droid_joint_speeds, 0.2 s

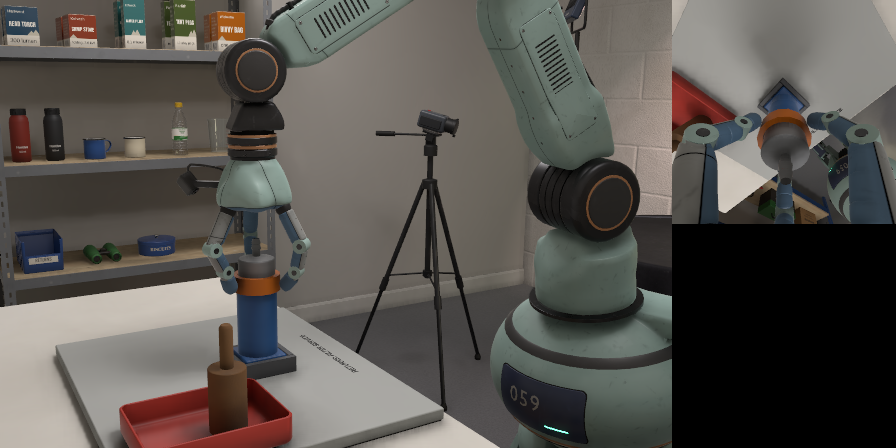R joints 19 14 99 3 58 155, 436 -154 135, -1 0 -100, -100 -6 1, 60, tips 0 -37 146, 33 19 146, -33 20 146. Torso joints 229. Base. Camera 891 564 367, -62 -76 -19, -78 63 0

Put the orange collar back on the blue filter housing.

[0.00, 0.00, 0.00, 0.00, 0.00, -1.81, 0.50, 0.000, -0.014, 0.000, 0.008, 0.003, 0.000, -0.006, 0.001, 0.000, 0.000, 0.000, 0.000, 0.00]
